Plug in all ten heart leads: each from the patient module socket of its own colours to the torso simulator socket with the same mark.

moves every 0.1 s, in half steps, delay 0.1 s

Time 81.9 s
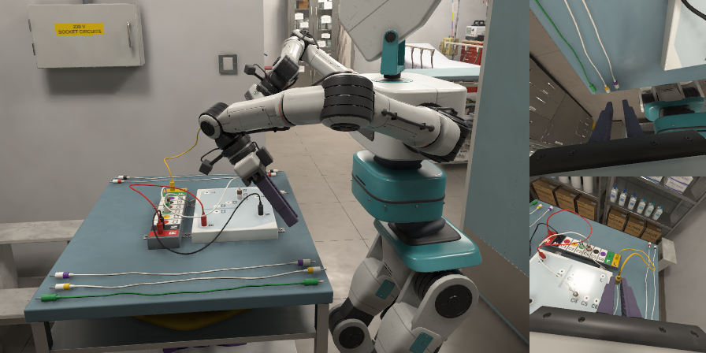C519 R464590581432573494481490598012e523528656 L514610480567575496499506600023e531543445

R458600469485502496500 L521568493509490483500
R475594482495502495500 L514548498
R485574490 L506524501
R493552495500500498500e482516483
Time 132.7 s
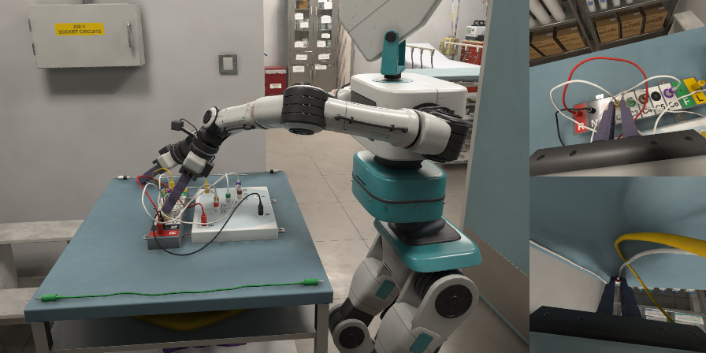C519 R395627617423556531463500407012e506576641 L434618530445584500501501600013e517544474

L504532499499500496500
L502526498
L502510498
L500498498
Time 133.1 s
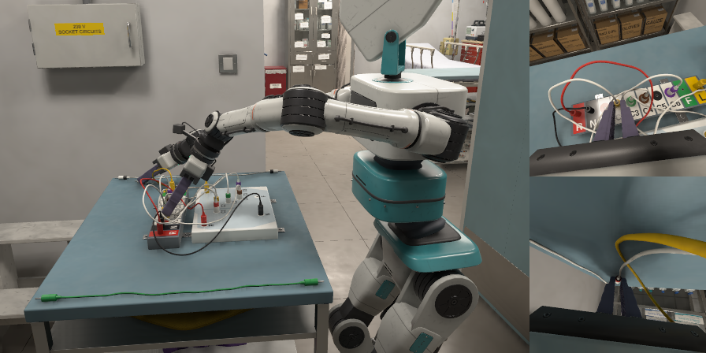C519 R395627617423556531463500407012e506576641 L434620530445583500501501600013e517545474

L498496500
L498494500
hold
hold
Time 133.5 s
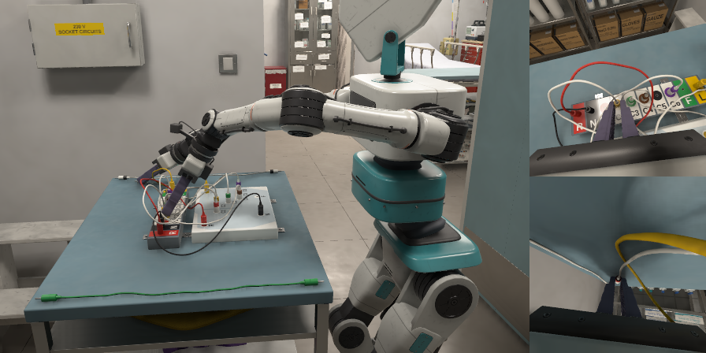C519 R395627617423556531463500407012e506576641 L434620530447585500501501600013e517545475

L500498498500500502510
hold
L500500498
hold
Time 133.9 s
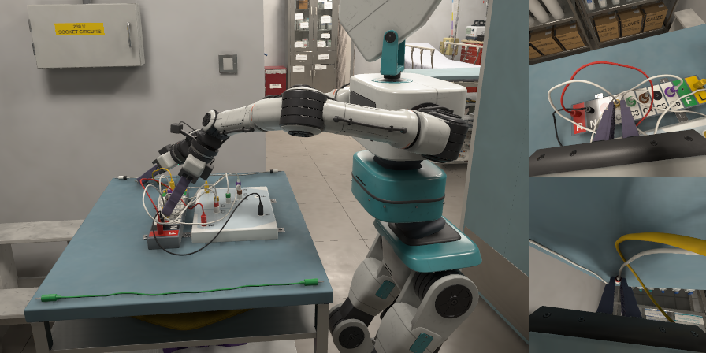C519 R395627617423556531463500407012e506576641 L434620530446584500501501600013e517545474

hold
R500498500 L502498500
R500478500 L506476501e504480501
R500450498504496501500 L512450502
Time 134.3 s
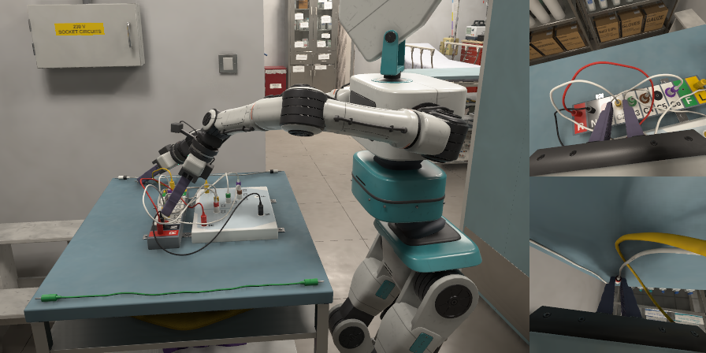C519 R395626617423556531463500407012e506575641 L434617530446584499501501600023e517543474

R504424490517482497500 L520422501500502502500
R507412483530468490500 L527402498500504502500
R511416469543456484500 L539392486496506501500
R515430456554448480500 L553398470490506498500
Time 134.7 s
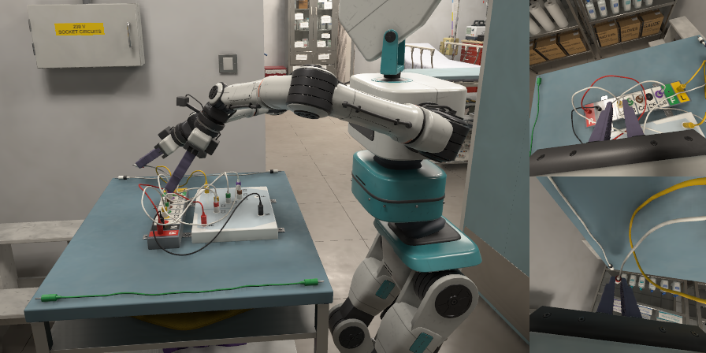C519 R396608613420555525485522404012e507565645 L440597529445583500504502600023e523532469

R517444446558446477500 L569426444483506489500
R518454438558446477500e496446485 L581458422477504478500
R521464432558444479500 L585488408476502472500e536472461
R521468430558442479500 L588508404477500466500e530482462
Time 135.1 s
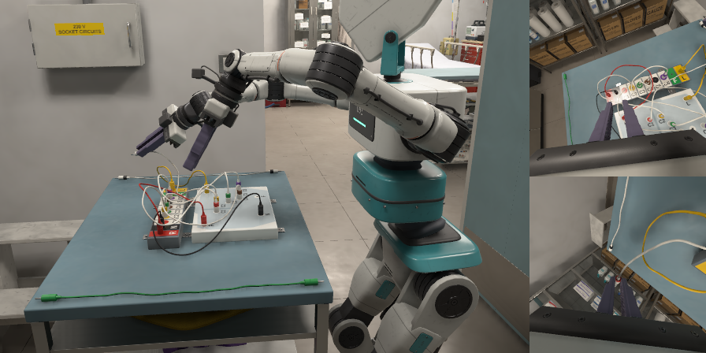C519 R401597600421559517529561426012e506554643 L457586513455589489508516598023e531523460

R519470428558442481500 L588518402478500460500e521492467
R520474426555442482500 L586524400478500458500
R522478424555442482500 L586528402481498454500
R522478424557440485500 L586530402484496449500
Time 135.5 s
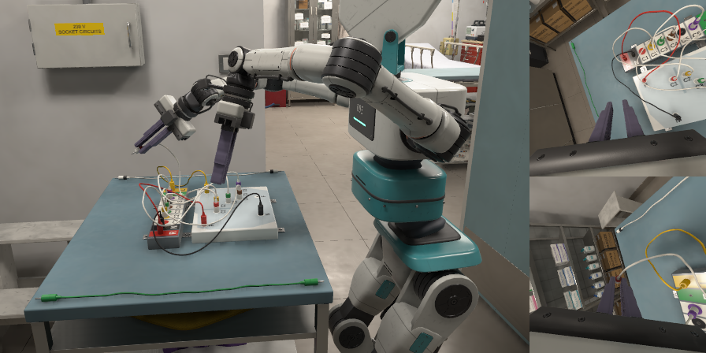C519 R405591584424564509561576479012e505545635 L476590492483595475515527595023e536523451

R520484422555438486500 L586532402488492446500
R521490420553438486500 L586532404493490442500e502526476
R521496420553438486500 L586532404497486439500e502532474
R521500420552438488500 L586534404504480438500e501542470
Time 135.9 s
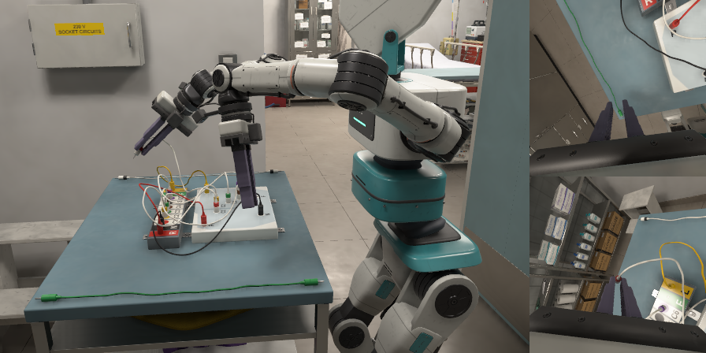C519 R410589566428570502564565540012e503540625 L495596471526592471520524595023e537529445

R520506422550438490500 L583532410511476441500e503544468
R520508424546440491500 L578528415515472444500e505522483
R520510424544440493500 L573524422518470452500e507502491
R523514421546436493500 L566522425518468462500e512498490
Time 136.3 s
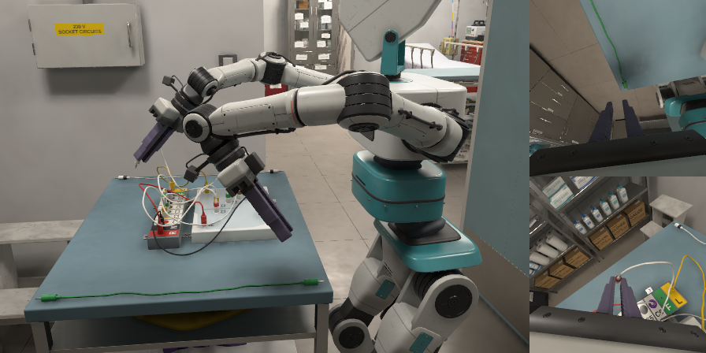C519 R414590549434575496538538584012e502539613 L512603452566575491506507600023e539534440

R523522415546432493500 L554520438514474476500e514502486
R523530415546432493500 L539514456506484489500e517504482
R527550421537442494500 L522508475501492496500
R530574426525460494500
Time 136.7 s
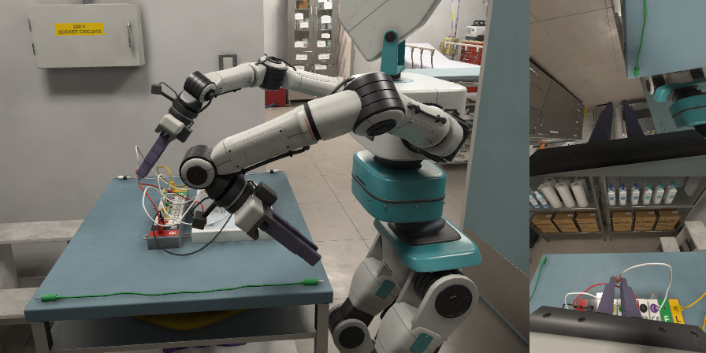C519 R420598530442581492493505600012e502542597 L522606441574567507492499600023e542535436

R537586443513478496500
R547580469
R552554488500498500500
R549522500
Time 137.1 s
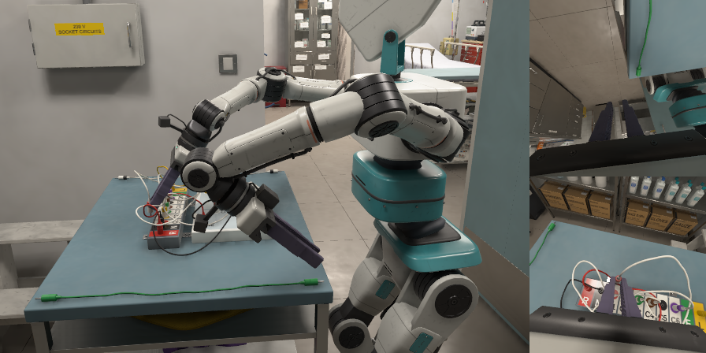C519 R430614522444582491483500599012e502548594 L522606441574567506492500600023e542535436

R532506503
hold
R502500500
hold
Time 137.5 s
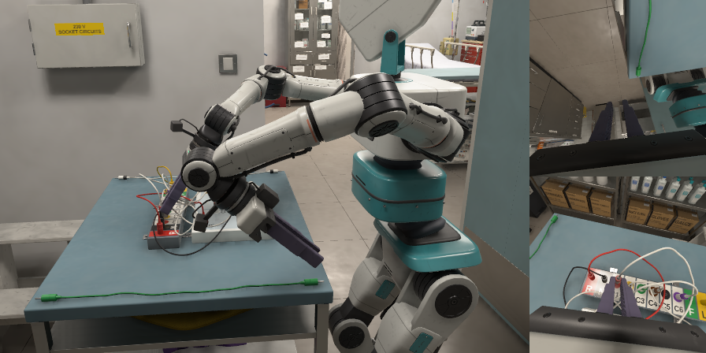C519 R434615522445583491483500599012e501547596 L522606441574567506492500600023e542535436

hold
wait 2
R502500500
R504500503502500498500
R504504503
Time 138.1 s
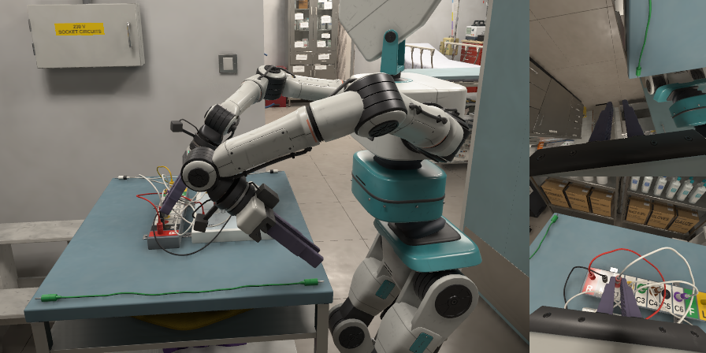C519 R434615522445583491483499599012e501547596 L522606441574567506492500600023e542535436

R502508500500500500500
R500512500
R500512500
R502518500
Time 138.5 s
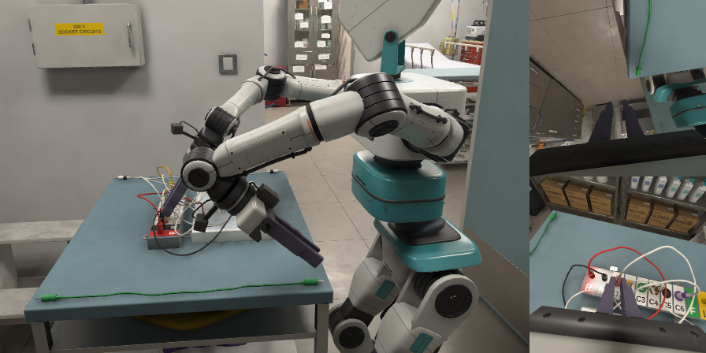C519 R434617522445583491483499599012e501547596 L522606441574567506492500600023e542535436

R502526500 L500500500
R504532501
R506534501
hold
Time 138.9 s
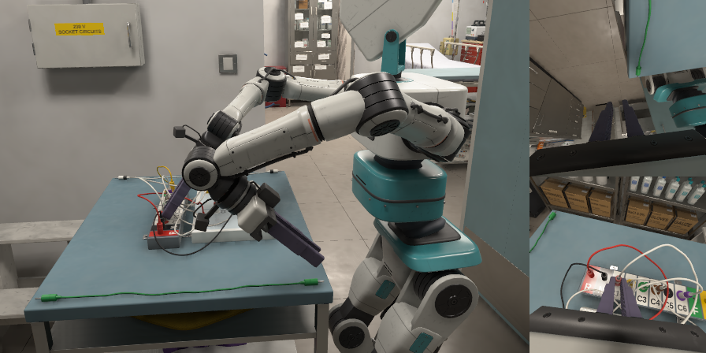C519 R435619522443582491483499599012e501548596 L522606441574567506492500600023e542535436

hold
R502512500
R500500500
R500498500
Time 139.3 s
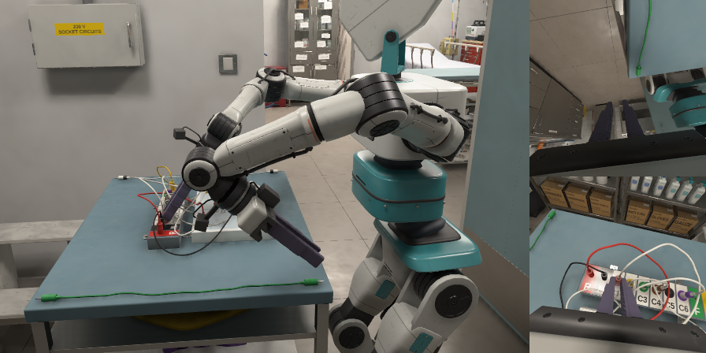C519 R434619522445583491483499599012e501549596 L522606441574567506492500600023e542535436

hold
hold
R500498500500500500510
R500500500
hold
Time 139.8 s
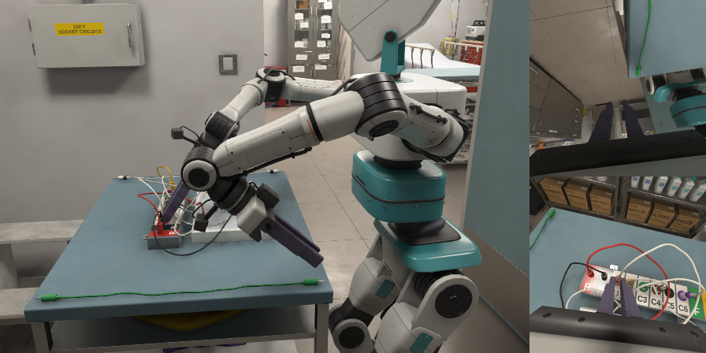C519 R434619522445583491483499599012e501549595 L522606441574567506492500600023e542535436

hold
hold
R500496500 L500502502
R506476501 L495506517
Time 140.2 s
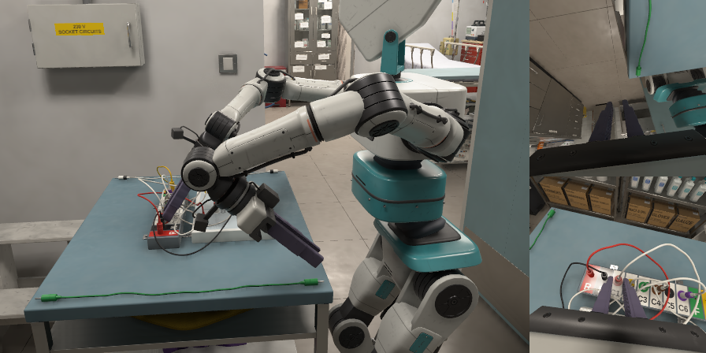C519 R434619522445583491483499599022e501548595 L522606441574567506492500600023e542535436

R514448502 L490510537e490514502
R519418505498498502500 L487522559e486530500
R523396510491498505500 L487536569e479540503
R514388528475510506500 L495552560e482544501
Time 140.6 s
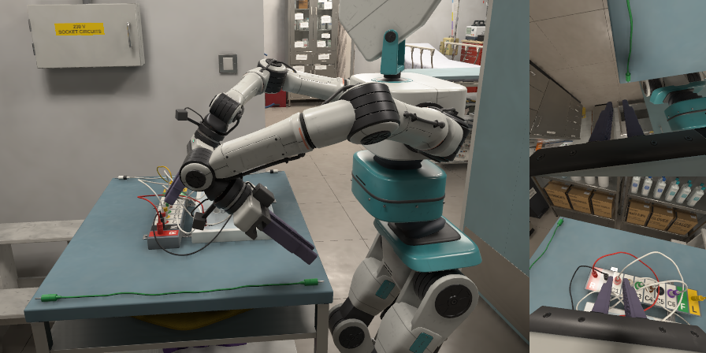C519 R438602523443582488482502598022e503539601 L519611453574567506492500600023e539541437

R500392549459524504500 L502562541500500502500e488544496
R476424575448542498500 L507556521e495534493
R455462596445556491500 L509540507
R443490604443562487500 L506522501
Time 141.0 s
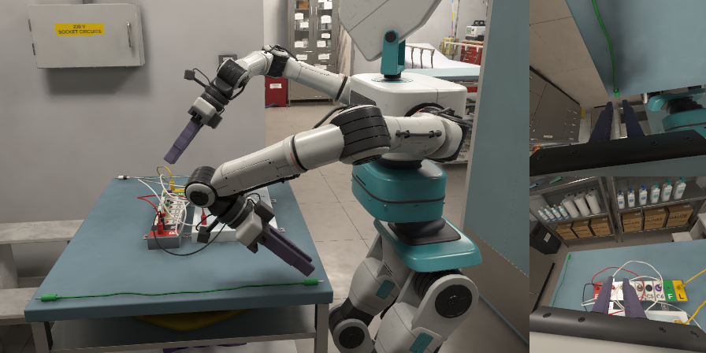C519 R434585539438575477512537592022e505535624 L520622459574567505492500600023e537548436

R441504602444562485500
R442508600446562485500 L500500500500500500500
R442510600446562485500
R442510600443562487500
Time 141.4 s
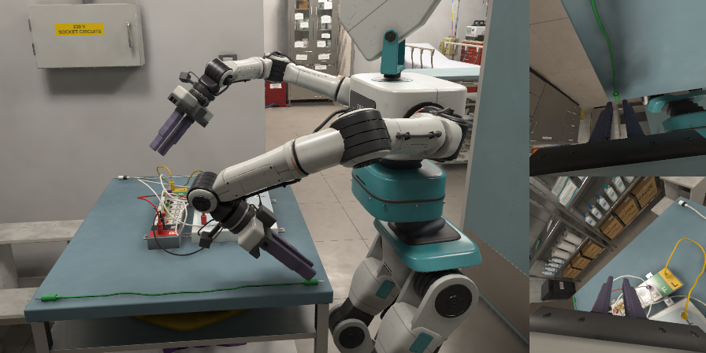C519 R421586561435572476554566552022e507542640 L521623459574567506492500600023e537548436

R442512600443562489500
R442514598443560489500
R442516598443560491500
R442520598443560491500e513528530
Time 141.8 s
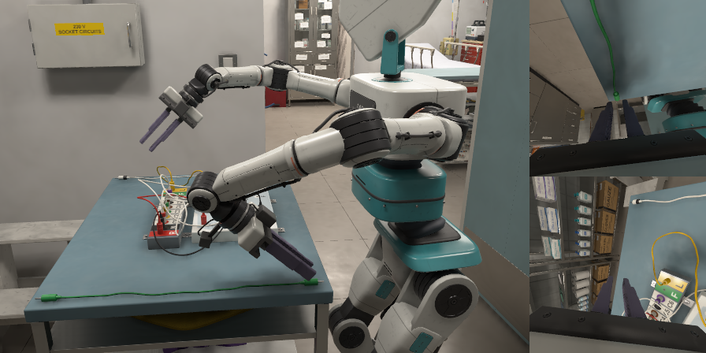C519 R408589584430567476570570490022e511551651 L521623459574567506492500600023e537548436

R444524597440560493500e512528526
R444522597440560495500e514530525
R444524599440558497500
R442526598438556498500
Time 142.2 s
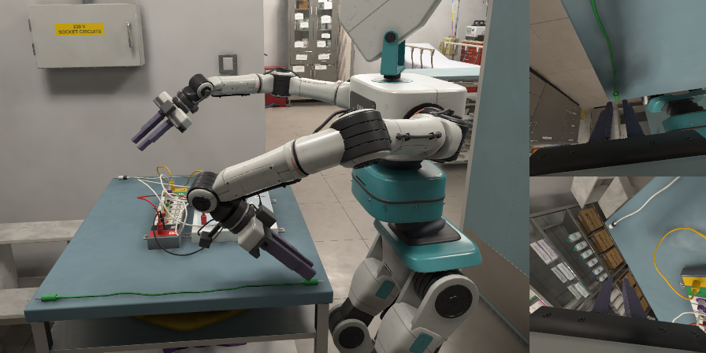C519 R396594605423561480556548432022e513557655 L521623459574567506492500600023e537549436

R440532596437556500500
R442550588441556501500
R442568574447552500500
R450584551464538500500
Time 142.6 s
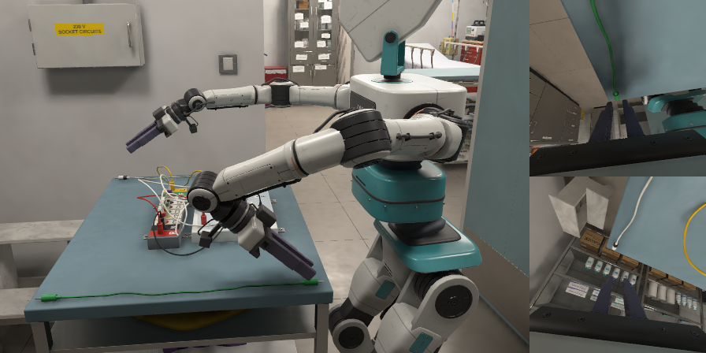C519 R383605625417554488520508402022e511567653 L521623459574567506492500600023e537549436

R459592526482522499500
R472576510496512499500
R482552499
R492528497
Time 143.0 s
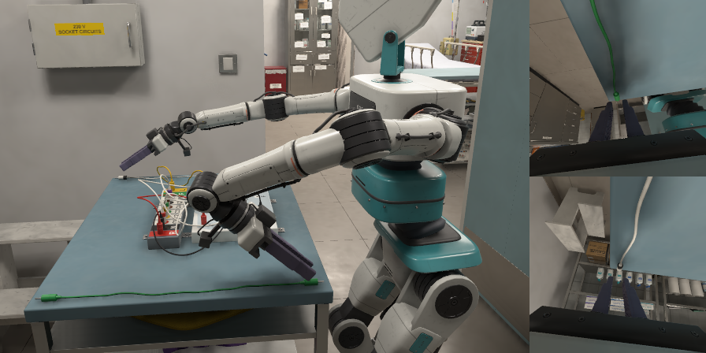C519 R376621629416553493509500400022e507575643 L520623459574567506492500600023e537549436

hold
hold
hold
R498500498
hold
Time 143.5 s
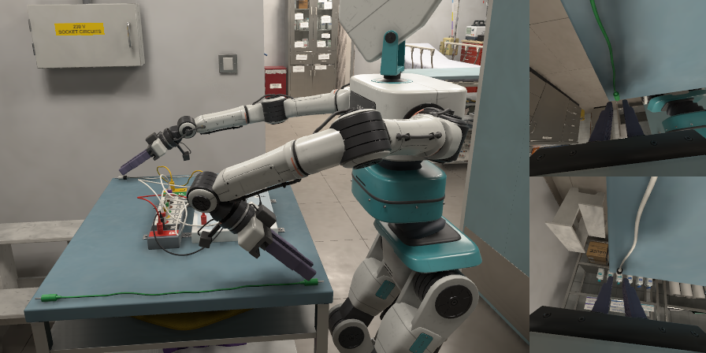C519 R376623629416553493509501400022e506576642 L521623459574567506492500600023e537549436

R500508498498500500500
R500514498
R498518498
R500518500
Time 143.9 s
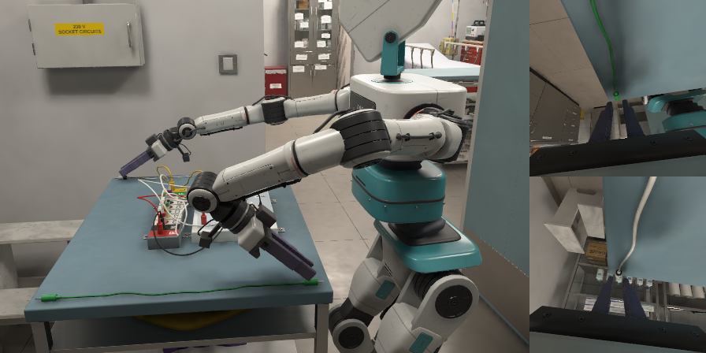C519 R376625629416553492509500400022e506577641 L521623459574567506492500600023e537549436

R500514500
R500508502500500502477
R500504500
hold
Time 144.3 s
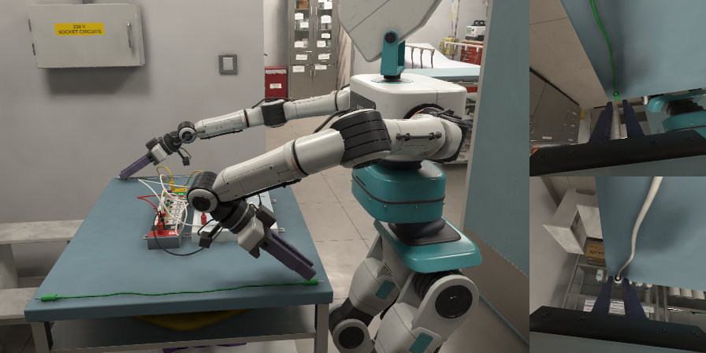C519 R376627628415553492509500400021e506578640 L521623459574567506492500600023e537549436

hold
R500496500
R500476500500498500500
R500448500504494501500
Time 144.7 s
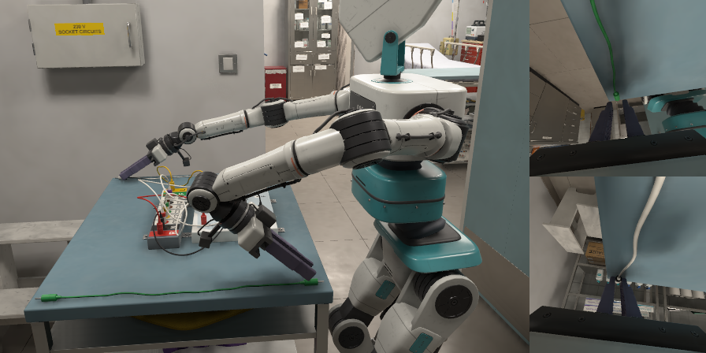C519 R376627628415553492509500400013e507577641 L520623459574567506492500600023e537549436

R505418495520484503500
R510400487538472506500
R520400477554460504500
R530410462564452502500
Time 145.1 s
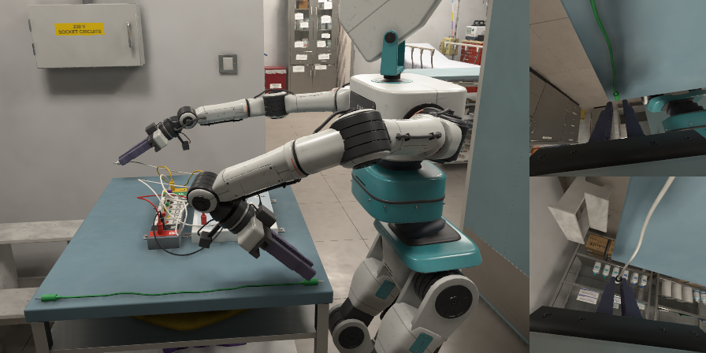C519 R377608627415552490524521405013e509567648 L521623459574567506492500600023e537549436

R540424450567448500500e511442522 Le500498500
R548440441567446498500
R553452433567446498500
R554462429565444500500
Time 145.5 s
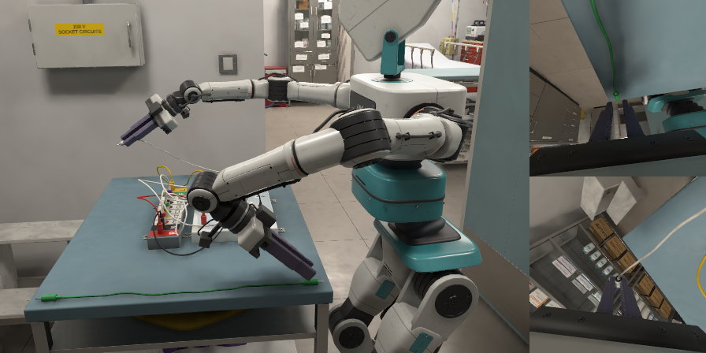C519 R387592615420558485555562444013e511556652 L521623459574567506492500600023e537548436

R554466425564442502500
R556472424564442502500
R556478424562442502500
R556486424562440502500
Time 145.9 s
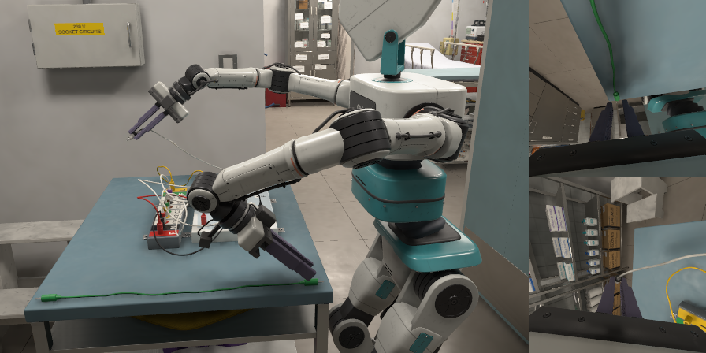C519 R399585599426565483565576507013e511549651 L521623459574567506492500600023e537549436

R554494424562440502500
R554500424561440501500
R556508424559438501500
R556514424559438501500
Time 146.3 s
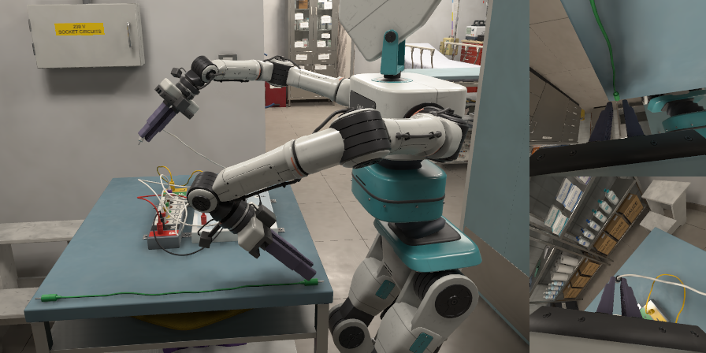C519 R411584582433572482545559567013e509543646 L521623459574567506492500600023e537548436

R554524424559438501500e487474455
R552534425557438499500e485478451
R549554431555440496500e482490447
R546572438550446494500
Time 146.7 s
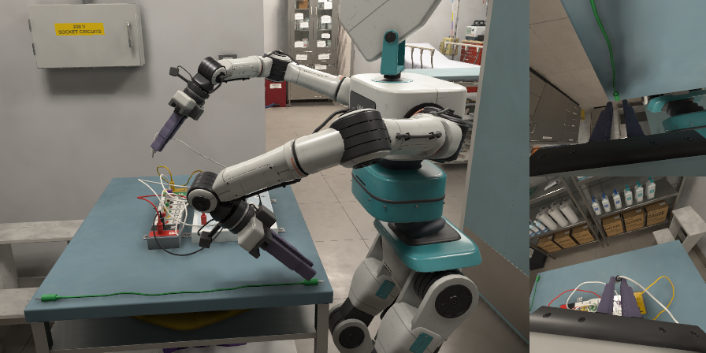C519 R423590565441579486504520598013e506539635 L521623459574567506492500600023e537548436

R536588451531464493500
R525594468513484492500
R515576480
R510552489
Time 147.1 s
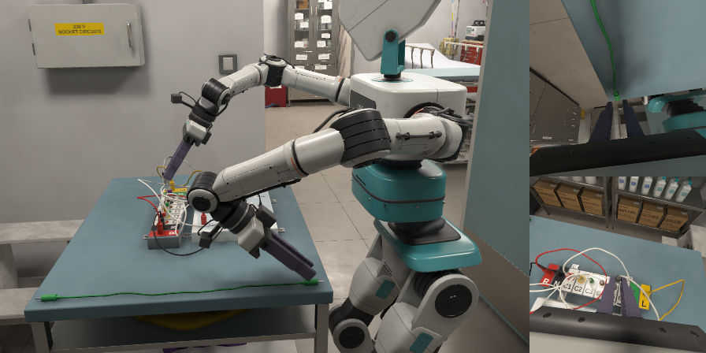C519 R431609556448585490482500598013e502545627 L521623459574567506492500600023e537548436

R505526495
hold
R500504500
hold
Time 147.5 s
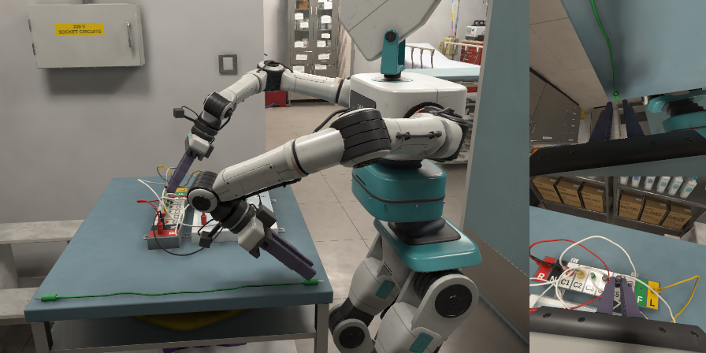C519 R431614555447584490482500598013e502546627 L521623459574567506492500600023e537548436

hold
hold
R500478502
R500450502
R498428500
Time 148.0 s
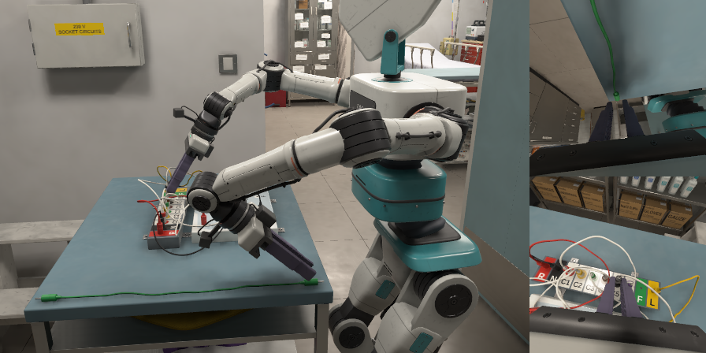C519 R431611555448585490482501598013e503544627 L520623459574567506492500600023e537548436

R502420498
R522438501
R540470506
R529524507
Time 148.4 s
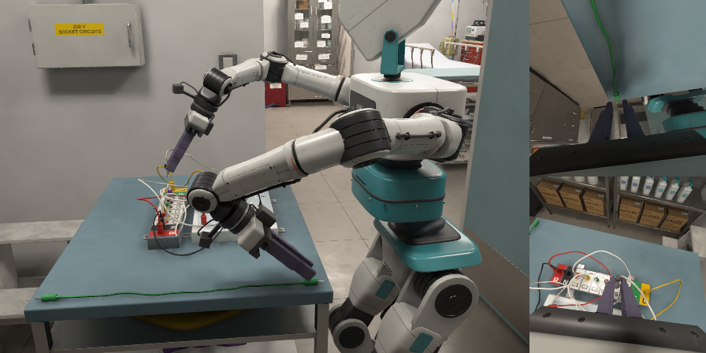C519 R435597555448585490482501598013e505538630 L521623459574567506492500600023e537548436

R510568504
R496588499
R488580498e489530490
R476550496
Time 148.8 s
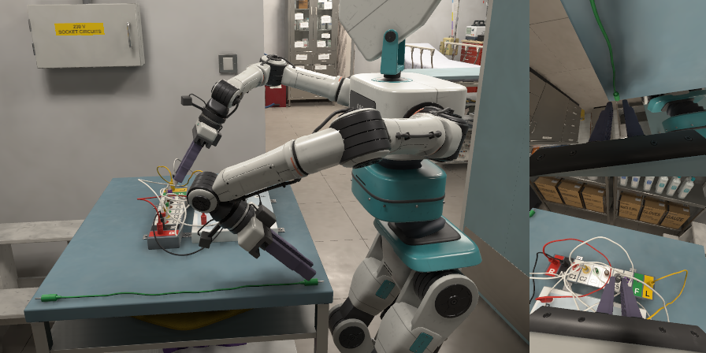C519 R436611556448585490483501598013e503544629 L520623459574567506492500600023e537548436

R468520497
R478508499
hold
hold
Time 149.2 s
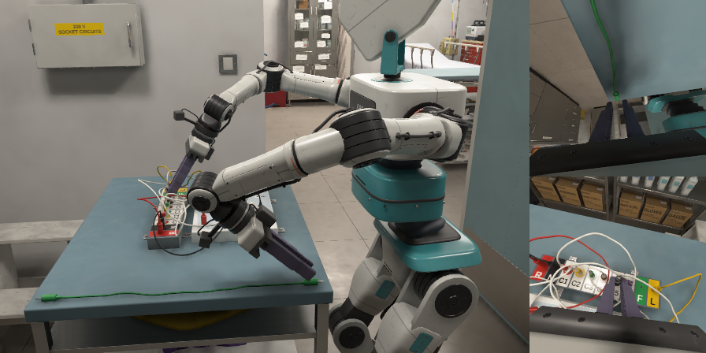C519 R431616555448585490482501598013e502546627 L520623459574567506492500600023e537548436

hold
hold
hold
hold
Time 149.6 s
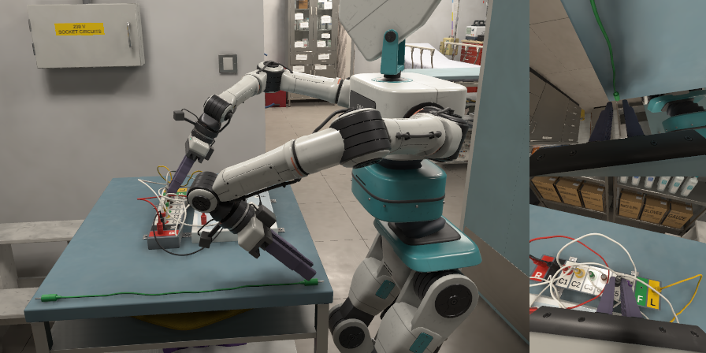C519 R431616555448585490482501598013e502546627 L520623459574567506492500600023e537548436

hold
R500498500506500501500 L500508500
R500498498510500500500 L500516500500498500500
R500502498 L498520498
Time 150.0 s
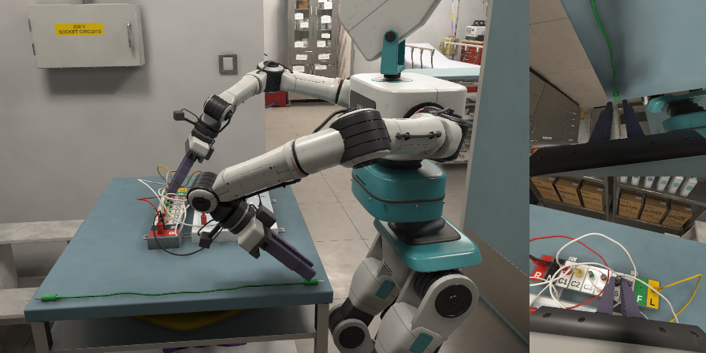C519 R431615555448585492482498598013e502546625 L521624459574567506492500600023e537549436

R500508500 L498518498
R500512500 L500514502
R500514500 L500510502500500500477
R502518500
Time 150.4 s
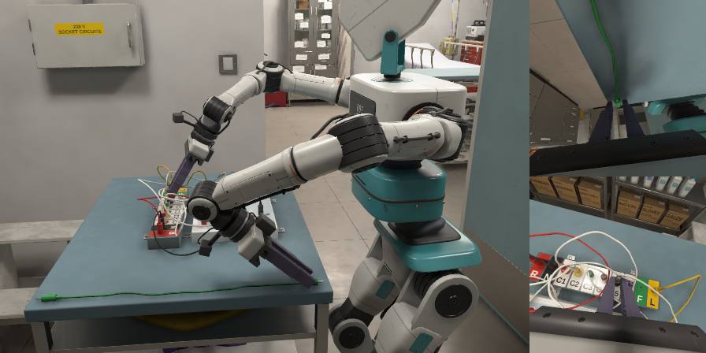C519 R431617555448585494482497598013e501547625 L520628459574567506491500600023e536551437

R504524501
R504532503
R506532503
R506532503
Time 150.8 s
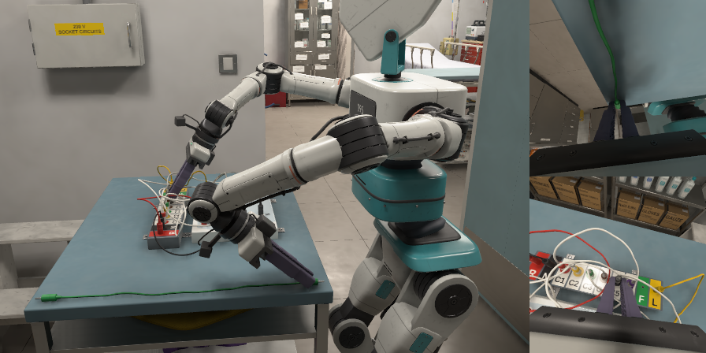C519 R432619555446584493483497598013e501548625 L521628459574567506491500600013e536551437

R504526503
R502510502
R500498502
R500496502
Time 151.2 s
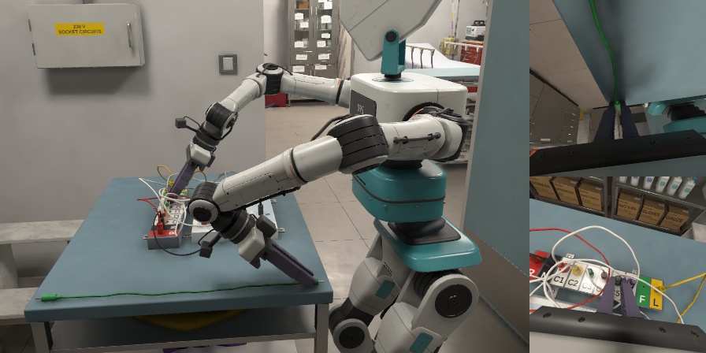C519 R431620555447584493482497598013e501548625 L520628459574567506491500600013e536551437

hold
hold
hold
hold
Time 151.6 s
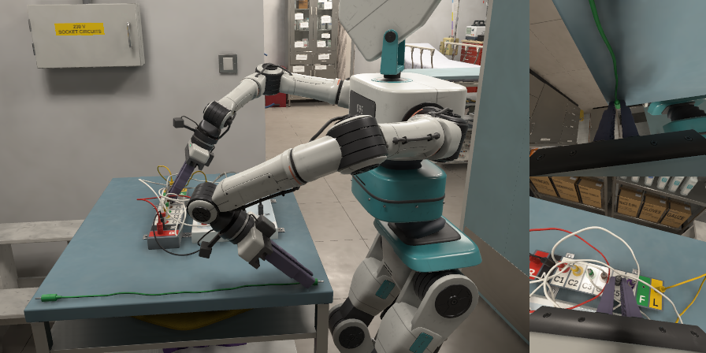C519 R431620555448585493482497598013e501548625 L520628459574567506491500600013e536551437

R500498502502500500510
hold
hold
hold
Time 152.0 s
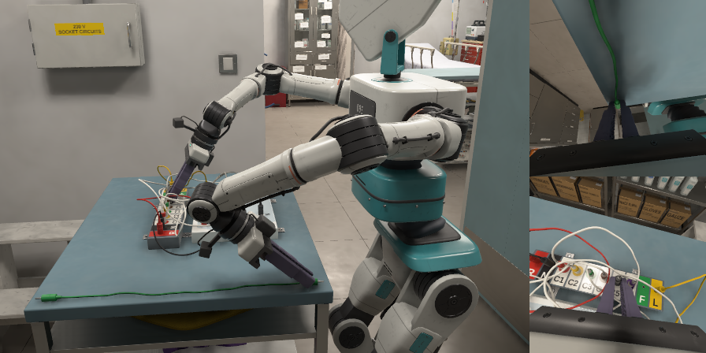C519 R431620555448585494482496598013e501548624 L520628459574567506491500600013e536551437

hold
R502498498 L500496500
R506478499 L500478500500502500500
R512452500 L500452502497506504500
